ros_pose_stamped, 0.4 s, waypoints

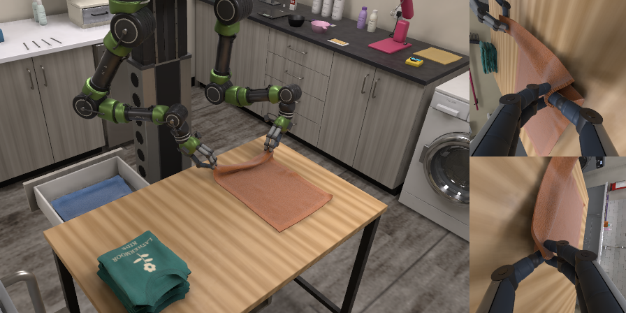R 319 -63 878, 71 42 -56, 50 26 83, 0, tips 0 -6 143, 12 3 146, -12 2 145. L 378 188 889, 18 -73 -65, -17 63 -76, 0, tips 0 7 146, 12 -4 147, -12 -4 147. Base. Camera 1386 -947 1851, -61 57 -56, 66 75 5
right_pose: {position: {x: 0.3195, y: -0.0631, z: 0.8784}, orientation: {x: 0.450, y: 0.761, z: 0.411, w: 0.224}}
right_gripper: {position: 0.0000}
right_thumb: {thumb_x: 0.0000, thumb_y: -0.0055, thumb_z: 0.1430}
right_index: {index_x: 0.0115, index_y: 0.0026, index_z: 0.1456}
right_middle: {middle_x: -0.0115, middle_y: 0.0018, middle_z: 0.1447}
left_pose: {position: {x: 0.3777, y: 0.1879, z: 0.8889}, orientation: {x: -0.118, y: 0.901, z: -0.414, w: 0.048}}
left_gripper: {position: 0.0000}
left_thumb: {thumb_x: 0.0000, thumb_y: 0.0072, thumb_z: 0.1456}
left_index: {index_x: 0.0115, index_y: -0.0036, index_z: 0.1471}
left_middle: {middle_x: -0.0115, middle_y: -0.0044, middle_z: 0.1469}
base: {forward: 0.0000, left: 0.0000, turn_left: 0.000}

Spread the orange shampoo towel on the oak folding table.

right_pose: {position: {x: 0.3006, y: -0.0631, z: 0.8736}, orientation: {x: 0.437, y: 0.771, z: 0.411, w: 0.213}}
right_thumb: {thumb_x: 0.0000, thumb_y: 0.0207, thumb_z: 0.1264}
right_index: {index_x: 0.0115, index_y: -0.0196, index_z: 0.1322}
right_middle: {middle_x: -0.0115, middle_y: -0.0177, middle_z: 0.1332}
left_pose: {position: {x: 0.3413, y: 0.1940, z: 0.8816}, orientation: {x: -0.052, y: 0.920, z: -0.388, w: 0.005}}
left_thumb: {thumb_x: 0.0000, thumb_y: -0.0151, thumb_z: 0.1327}
left_index: {index_x: 0.0115, index_y: 0.0148, index_z: 0.1372}
left_middle: {middle_x: -0.0115, middle_y: 0.0137, middle_z: 0.1376}
base: {forward: -0.0001, left: 0.0000, turn_left: 0.000}
